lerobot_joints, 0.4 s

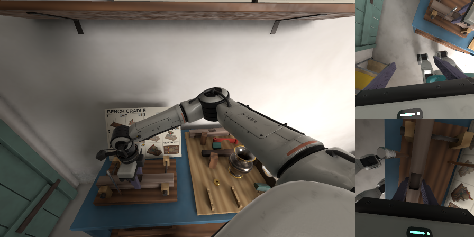R joints 89 17 -107 89 -91 73 12, 460 -51 83, 0 0 -100, 86 -51 0, 39. L joints 120 61 -86 129 -59 103 -107, 300 230 348, 0 0 -100, 0 -100 0, 128. Torso joints 356. Base. Head -33 35. Camera 144 -48 602, 69 -45 -58, -54 -84 0
{"right_j1.pos": 89.0, "right_j2.pos": 17.4, "right_j3.pos": -106.8, "right_j4.pos": 88.9, "right_j5.pos": -90.7, "right_j6.pos": 73.1, "right_j7.pos": 12.4, "right_grip.pos": 30, "left_j1.pos": 120.1, "left_j2.pos": 60.5, "left_j3.pos": -86.1, "left_j4.pos": 128.8, "left_j5.pos": -59.0, "left_j6.pos": 103.3, "left_j7.pos": -107.3, "left_grip.pos": 100, "t1.pos": 356.2, "forward.pos": 0.0, "left.pos": 0.0, "turn_left.pos": 0.0, "pan.pos": -33.0, "tilt.pos": 35.2}

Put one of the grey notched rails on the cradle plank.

{"right_j1.pos": 89.2, "right_j2.pos": 17.5, "right_j3.pos": -106.8, "right_j4.pos": 89.1, "right_j5.pos": -90.6, "right_j6.pos": 73.2, "right_j7.pos": 12.5, "right_grip.pos": 39, "left_j1.pos": 120.1, "left_j2.pos": 60.5, "left_j3.pos": -86.0, "left_j4.pos": 128.8, "left_j5.pos": -58.9, "left_j6.pos": 103.3, "left_j7.pos": -107.3, "left_grip.pos": 100, "t1.pos": 356.1, "forward.pos": 0.0, "left.pos": 0.0, "turn_left.pos": 0.0, "pan.pos": -33.0, "tilt.pos": 35.2}
